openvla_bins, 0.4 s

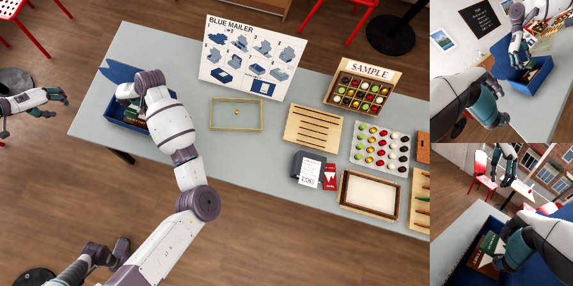R -341 -160 1107, -2 30 95, -94 -33 8, 49, tips 22 23 153, 30 92 154, 6 92 154. L -622 -141 1036, 16 11 98, -71 71 4, 45, tips 22 -25 153, 30 -90 154, 6 -91 154. Base. Camera 1936, 2 -29 -96

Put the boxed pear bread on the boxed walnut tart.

126 136 148 128 128 128 73 128 128 128 128 128 128 128 128 128 128 128 128 128 128 128 96 128 128 128 128 128 128 128 128 128 128 128 128
